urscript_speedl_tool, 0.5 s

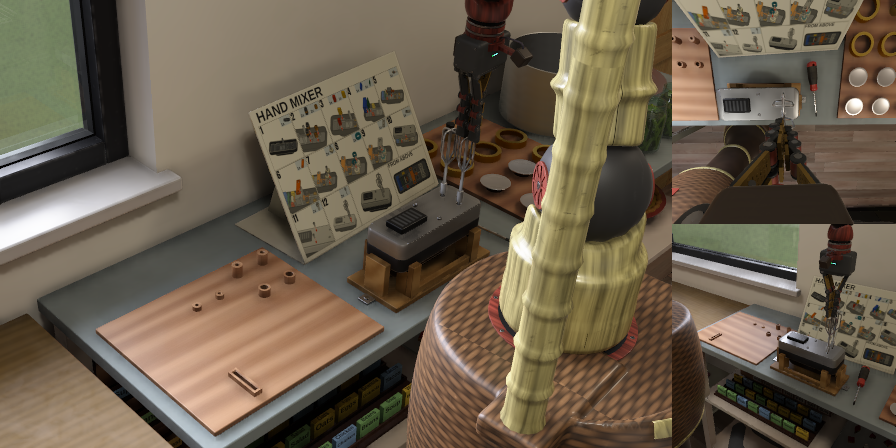R 271 756 1475, 0 100 2, 68 -1 73, 0. Base. Camera 1038, 2 55 84, 100 -5 0

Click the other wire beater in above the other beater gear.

speedl(in_tool([0.006, 0.007, -0.052, 0.01, -0.01, 0.00]), a=5)
rq_move(178)
set_base([0.000, 0.000, 0.000])
